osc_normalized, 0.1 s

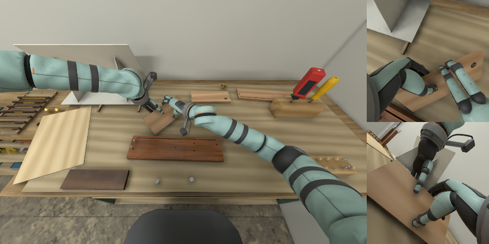R 561 63 62, 41 42 -81, 56 59 58, 64, tips 11 0 106, 17 77 105, 3 78 105. L 545 102 64, -7 -68 -73, -50 -61 61, 13, tips 13 -26 105, 18 -52 105, 3 -52 106. Base. Head 0 42. Camera 163 0 480, 62 0 -79, 0 -100 0

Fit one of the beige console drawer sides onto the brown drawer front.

[0.000, 0.000, 0.000, 0.000, 0.000, 0.000, -0.22, 0.000, 0.000, 0.000, 0.000, 0.000, 0.000, 0.000, 0.000, 0.000, 0.000, 0.000, 0.000, 0.000, 0.000, 0.000, 1.00, 0.010, -0.083, -0.048, -0.003, 0.052, -0.024, 0.002, 0.028, -0.014, 0.000, 0.000, 0.000, 0.000, 0.000]
